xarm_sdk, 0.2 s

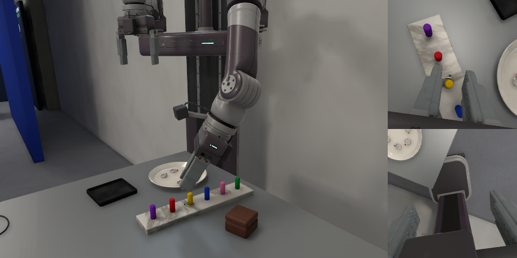R 340 -87 314, 0 0 -100, 0 -100 0, 94. L 588 150 76, 17 -47 -87, -94 -34 0, 28. Camera 1125 357 366, -90 -32 -29, -33 94 -3
right.set_servo_cartesian([339.6, -87.2, 314.3, 179.9, 0.1, 0.0])
right.set_gripper_position(850)
left.set_servo_cartesian([588.1, 149.9, 76.3, 179.9, -29.9, -70.2])
left.set_gripper_position(251)

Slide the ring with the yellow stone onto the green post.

right.set_servo_cartesian([339.7, -87.1, 314.3, 180.0, 0.1, 0.0])
left.set_servo_cartesian([580.9, 141.8, 79.0, 179.8, -29.9, -67.7])
